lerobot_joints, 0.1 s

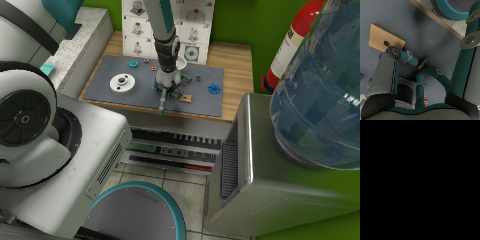R joints 2 63 100 0 17 -80, 548 -17 9, -1 0 -100, 20 98 0, 23, tips 0 -19 133, 113 -37 129, 12 16 133, -12 16 133, -113 -37 129. Torso joints 822. Base. Camera 2 -266 704, 52 19 -83, 36 -93 2
{"j1.pos": 2.1, "j2.pos": 62.8, "j3.pos": 100.1, "j4.pos": -0.1, "j5.pos": 17.3, "j6.pos": -80.4, "grip.pos": 15, "thumb_x.pos": 0.0, "thumb_y.pos": -19.4, "thumb_z.pos": 132.7, "index_x.pos": 112.6, "index_y.pos": -36.8, "index_z.pos": 128.9, "middle_x.pos": 11.6, "middle_y.pos": 15.9, "middle_z.pos": 132.8, "ring_x.pos": -11.9, "ring_y.pos": 16.1, "ring_z.pos": 132.8, "little_x.pos": -112.8, "little_y.pos": -36.5, "little_z.pos": 129.1, "t1.pos": 822.5, "forward.pos": 0.0, "left.pos": 0.0, "turn_left.pos": 0.0}

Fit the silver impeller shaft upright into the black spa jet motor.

{"j1.pos": 2.2, "j2.pos": 62.9, "j3.pos": 100.0, "j4.pos": -0.1, "j5.pos": 17.1, "j6.pos": -80.4, "grip.pos": 14, "thumb_x.pos": 0.0, "thumb_y.pos": -18.5, "thumb_z.pos": 132.8, "index_x.pos": 112.6, "index_y.pos": -37.0, "index_z.pos": 128.9, "middle_x.pos": 11.3, "middle_y.pos": 15.0, "middle_z.pos": 132.9, "ring_x.pos": -11.5, "ring_y.pos": 15.2, "ring_z.pos": 132.9, "little_x.pos": -113.1, "little_y.pos": -36.6, "little_z.pos": 128.9, "t1.pos": 822.5, "forward.pos": 0.0, "left.pos": 0.0, "turn_left.pos": 0.0}
